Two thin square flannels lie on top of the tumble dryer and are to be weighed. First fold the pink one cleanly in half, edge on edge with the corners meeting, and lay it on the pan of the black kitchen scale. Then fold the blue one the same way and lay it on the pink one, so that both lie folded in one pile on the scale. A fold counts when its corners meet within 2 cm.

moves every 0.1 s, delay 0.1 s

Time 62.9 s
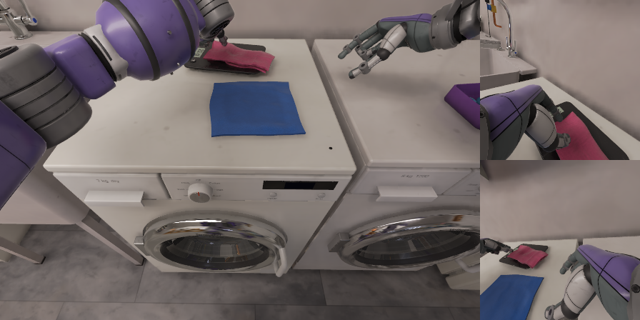C550 R555557365431572501503502600043t515507624i515587625m506544574r490541566e604545271 L483564408539571559583501444014t515473624i516433625m506457574r490460566e441537305

L504516521502503500500
L503514516501503500500
L503512510
L502511506
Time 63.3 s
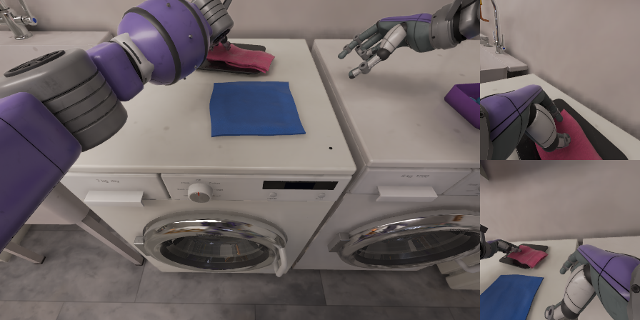C550 R555557365431572501503502600043t515507624i515587625m506544574r490541566e604545271 L484569415541570558581502441014t515473624i516433625m506457574r490460566e449538305

L501511504
L500510503
L501506502
Lt499500500
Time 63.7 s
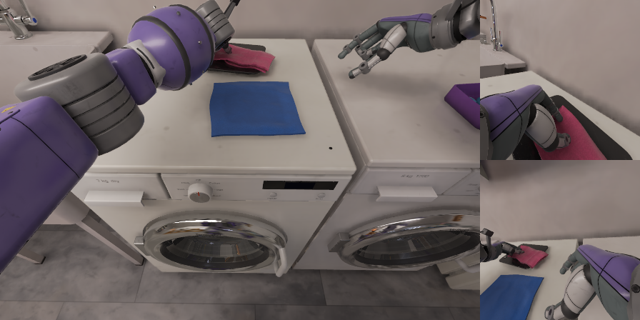C550 R555557365431572501503502600043t515507624i515587625m506544574r490541566e604545271 L485573417542570559581502441014t516473624i516433625m506457574r490460566e454539305

hold
Li499499500
hold
L497502501t498501500
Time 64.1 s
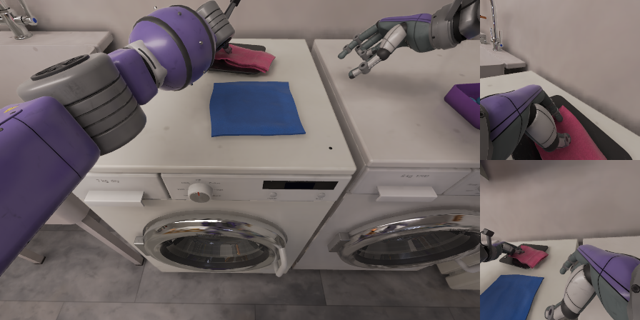C550 R555557365431572501503502600043t515507624i515587625m506544574r490541566e604545271 L485573417542569559581502441014t516473624i515433625m506457574r490460566e454539305

L494502502
L490502502i499499500
L487502502
L487503503t498499500
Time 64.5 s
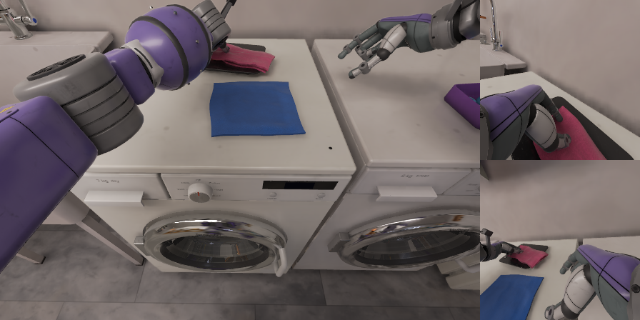C550 R555557365431572501503502600043t515507624i515587625m506544574r490541566e603545271 L482573418542569559581502441015t516475624i515434625m506457574r490460566e452539305

L489502503t497499500
L493502501
L495502500i499498501
L497499500t497499500
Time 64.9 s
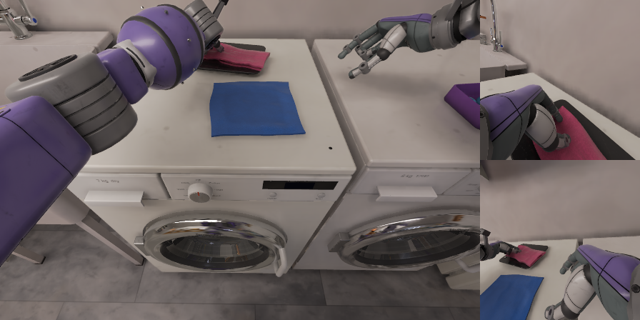C550 R555557365431572501503502600043t515507624i515587625m506544574r490541566e604545271 L479573418542569559580502441014t515474625i515433625m506457574r490460566e451539305

L498494500
L498487497
L498482494500501500500t499499500e480493501
L497481488500503500500t501500500i500501500
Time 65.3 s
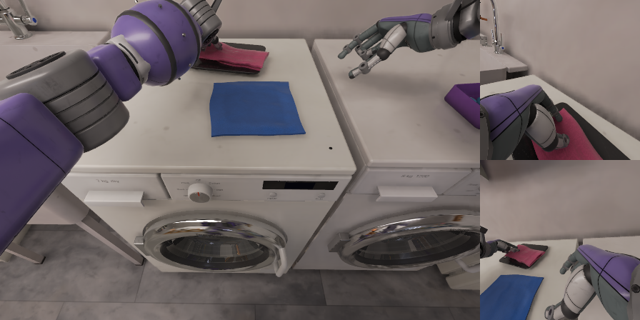C550 R555557365431572501503502600043t515507624i515587625m506544574r490541566e603545271 L478568417542570558580502441014t513474625i515432626m506457574r490460566e447537305

L496482482499504500500t502500500i500501499
L495484475499504500500
L495485470499505500500
L494486467498506500500e459497490
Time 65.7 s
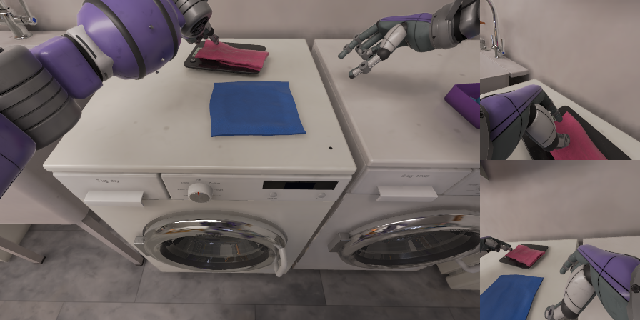C550 R555557365430572501503502600043t515507624i515587625m506544574r490541566e603545271 L476561407545570555577501436014t514473625i515433625m506457574r490460566e430537303

L494487469498506500500
L496492481499504500500
hold
hold
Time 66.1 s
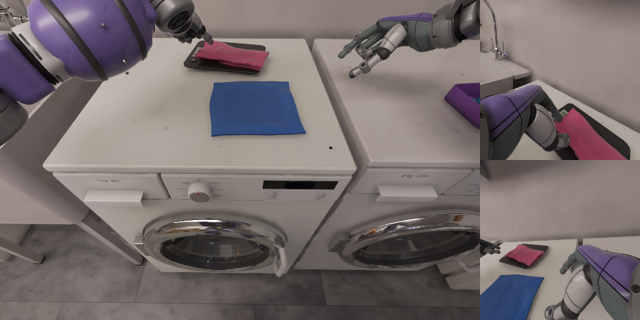C550 R555556365431572501503502600043t515507624i515587625m506544574r490541566e604545271 L475557398548571552573501432014t515474625i515433625m506457574r490460566e420536300

hold
L505505507499504499500t500503500i500497500
L509510513499507497500t500508500i500491500
L511514517499509497500t500514500i500486500
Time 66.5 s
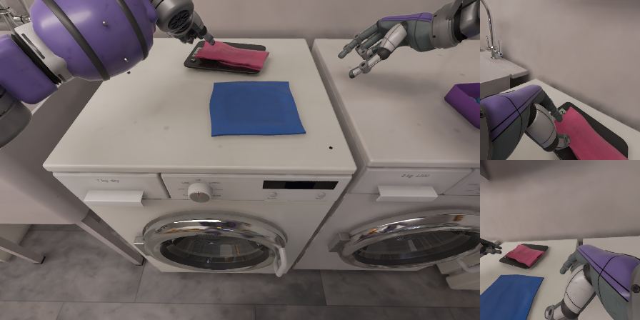C550 R555556365431572501503502600043t515507624i515587625m506544574r490541566e604545271 L477560401552571548569498428018t514476625i515430625m506457574r490460566e423537301

L510513517499509497500t501517500i500483500
L511513516499509497500t501518500i500483500
L510513515499507497500t500518500i500482500
L507514513499504498500t500518499i500484500
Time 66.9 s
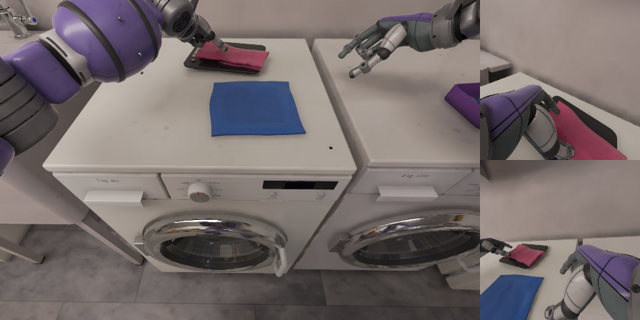C550 R555556365431572501503502600043t515507624i515587625m506544574r490541566e604545271 L482565408560569540560494420049t515497625i515409625m506457574r490460566e430538303

L504514511500502500500t500515498i500486498
L502511509
L502507509
L502504509
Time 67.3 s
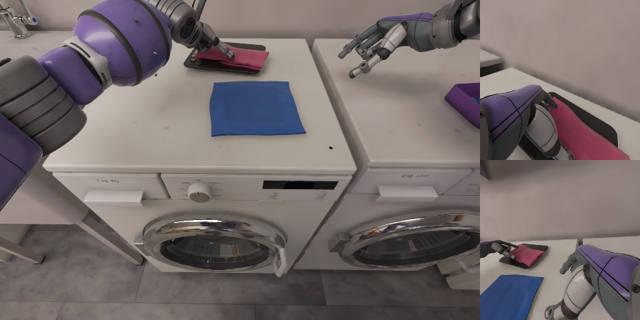C550 R555556365431572501503502600043t515507624i515587625m506544574r490541566e604545271 L483570412561569538558494419071t515511623i515395624m506457574r490460566e437539304

L503503509t500501500
L503502509
L502502508
L501502507
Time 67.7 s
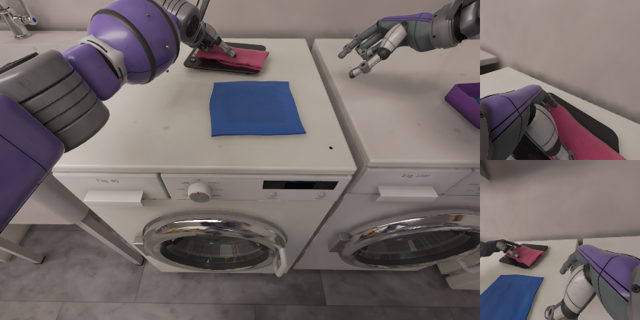C550 R555556365431572501503502600043t515507624i515587625m506544574r490541566e604545271 L484571416561569539558494419072t515512623i515395624m506457574r490460566e444538305

L501501506
L501500504
L501499502
L500496501
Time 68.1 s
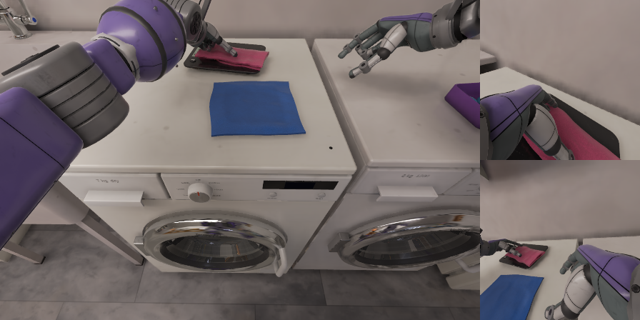C550 R555556365431572501503502600043t515507624i515587625m506544574r490541566e604545271 L484571417561569539558494419072t515512623i515395624m506457574r490460566e450536306

L500491499
L499485495
L496482489500501500500
L492482483501504501500e457499496
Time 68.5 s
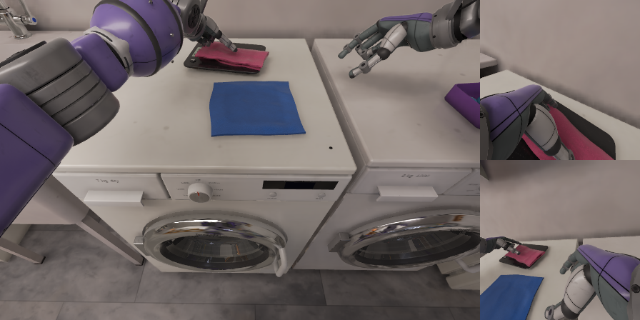C550 R555556365430572501503502600043t515507624i515587625m506544574r490541566e603545271 L484566415561569539558494419072t515512623i515395624m506457574r490460566e443536305

L489485477501506502500e453499493
L487488473501508502500e453501489
L486490471501509502500e455503485
L484490469501509502500e456501483
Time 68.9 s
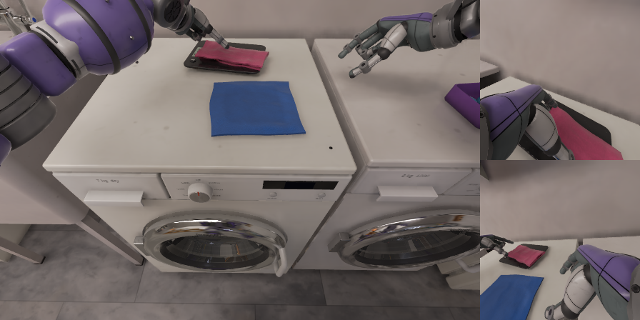C550 R555556365430572501503502600043t515507624i515587625m506544574r490541566e603545271 L479560404563570534549498413072t515512623i515395623m506457574r490460566e423536301

L485490471501509502500e462499483
L490494481501506501500
hold
hold
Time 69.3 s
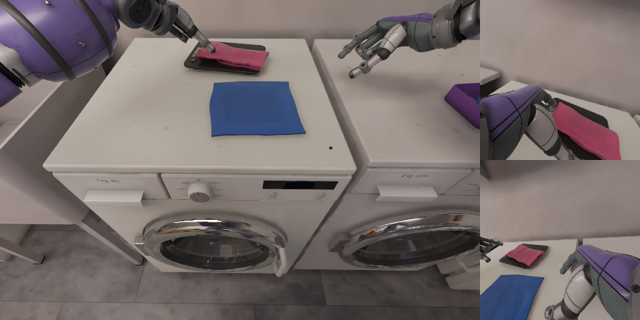C550 R555556365431572501503502600043t515507624i515587625m506544574r490541566e604545271 L475557396564571530542500409072t515512623i515395623m506457574r490460566e413536297

hold
hold
hold
L500500500
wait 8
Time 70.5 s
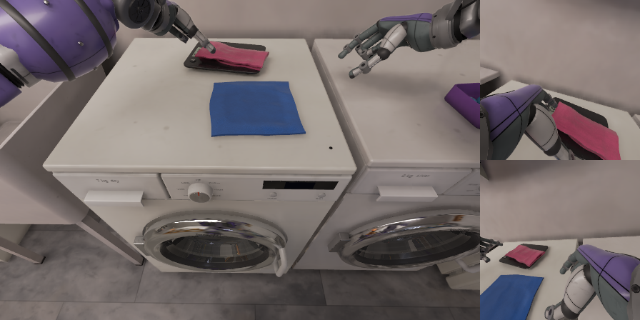C550 R555556365431572501503502600043t515507624i515587625m506544574r490541566e604545271 L475557396564571530542500409072t515512623i515395623m506457574r490460566e413536297

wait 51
R494502498501499499500t500504500i500496500 L501501489499503504500t500497501i500510502
R488504495501498499500t500505500i500494500 L502503478498506507500t500491502i500515502
R484504494500498499500t500505500 L502503473498508508500t500489501i500517501
R485504494500498499500t500505500i500495500 L502503472498508508500t500488500i500513500
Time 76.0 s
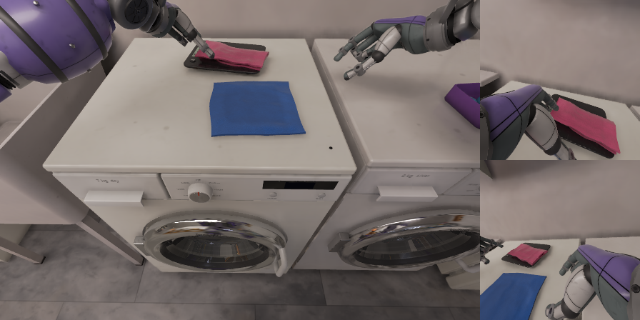C550 R551558364431573500501501600037t515511624i515582625m506544574r490541566e604546271 L475558389560576524536502407057t515505625i515409625m506457574r490460566e409536295

R485504495501498499500t501515499i501485499m500500497r500500498 L502503472498508509500t500490500i500510500
R485505494501498499500t500502500i500497500m500499500r500499500 L502503473498508509500t500489500e488493493
R485504495t500498500i500504500 L502503473498508508500t500495500i500505500
R486504495500499498500m500500502r500500501 L503503473498508508500t501481499i502518498m501500498r500500498
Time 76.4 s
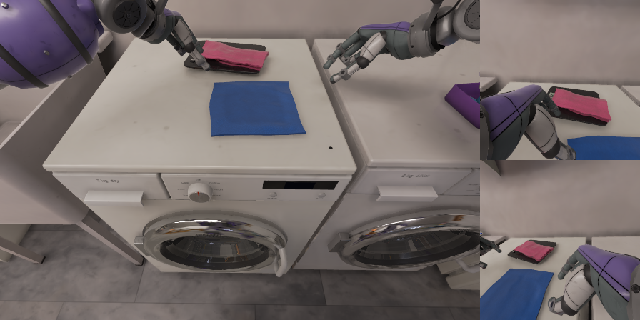C550 R545559362432574499499500600028t515517624i516576625m506543574r490540565e603547270 L476560376552584516525503403040t515492625i515419625m506457574r490460566e403533292

R486505494500498498500 L503504473498508508500t500498500i500501500m501500500r500500499
R485505494501498499500t500498500 L503503474498507508500t500497500
R485505495501498499500 L503503473498507508500m500500501r500500501
R486504495 L502503473498508508500
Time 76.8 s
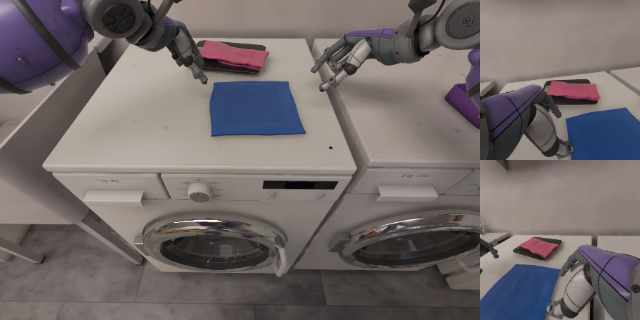C550 R538562359434575498496500600034t515513624i516581625m506544575r490540566e603548271 L476562364543590509514503401034t515487625i515421625m507457574r490460565e400532289

R485504495500498499500 L502504474498508508500e493492495
R486504495500498499500 L503503475498507508500i500499500
R491502497 L502502484499504505500
L500501494499502502500
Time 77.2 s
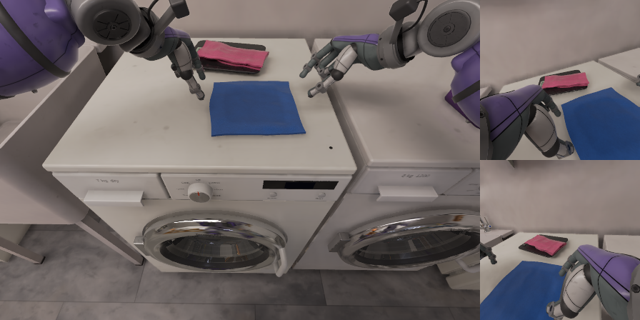C550 R533563357435576497494500600035t515513624i516581625m506544575r490540566e602549272 L477563355534594504504503400034t515487624i515419625m506457574r490460566e398530288

R500500500
L500500501500500500500
hold
hold
R492510504 L508509505
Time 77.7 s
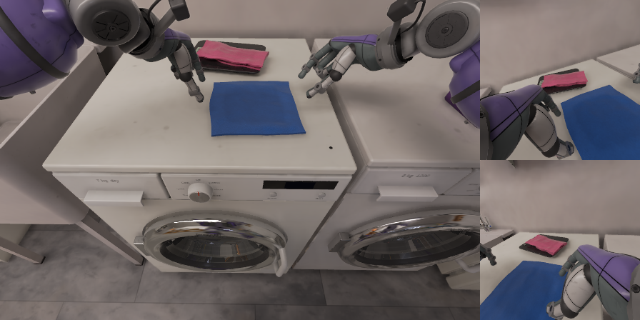C550 R533563357435576497494499600035t515513624i516581625m506544575r490540566e602549272 L477563354534594503504502400034t515487624i515419625m506457574r490460566e398530288

R485520508500501499500 L515519511
R483524510 L516523513
R485522509 L514521511
R488519505 L511518507
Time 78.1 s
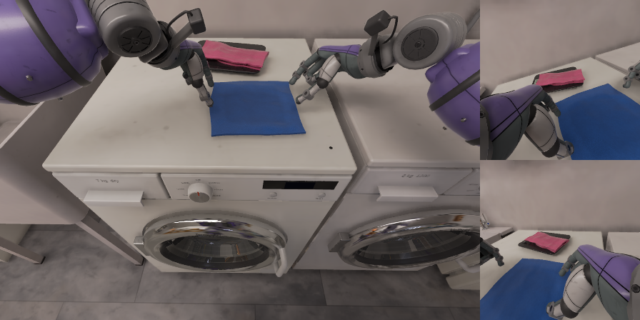C550 R527571360436577497495500600035t515513624i516581625m506544575r490540566e597553275 L482570358534594503504502400034t515487624i515419625m506457574r490460566e404534292

R492516504501501500500 L507516505
R496514502 L504515503
R499511501 L502511501
R500507500 L501506500
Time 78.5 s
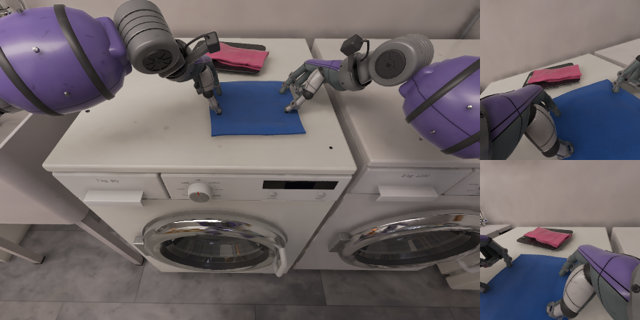C550 R525577362436577498496499600035t515513624i516581625m506544575r490540566e595555275 L485577360534594503504502400034t515487624i515419625m506457574r490460566e406537293

L500503500
Ri499500500
Lt499500500
Rt498503500i499497500 Lt499497500i500503500
Rt499505500i500495500 Lt499495500i500505500
